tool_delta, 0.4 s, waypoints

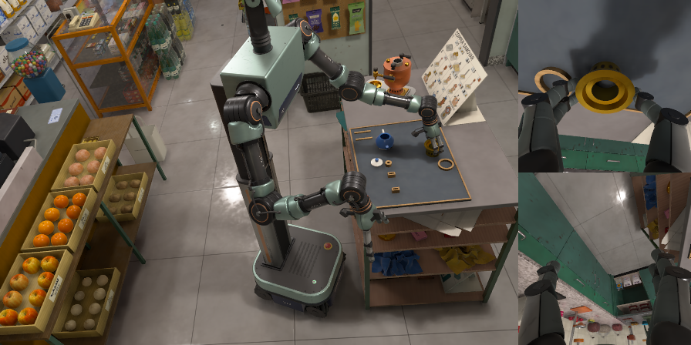R 161 1126 755, 27 96 -12, 41 0 91, 126, tips 0 -75 146, 12 74 147, -12 74 147. L 528 1353 1362, 20 98 3, -15 0 99, 69, tips 0 45 146, 12 -40 147, -12 -41 147. Base. Camera 2268, -14 70 70, 98 19 0

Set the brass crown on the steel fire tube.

R500500500500500500500t500500500i500500500m500500500 L498501492500500500485t500488499i500510499m500511499 B500500500
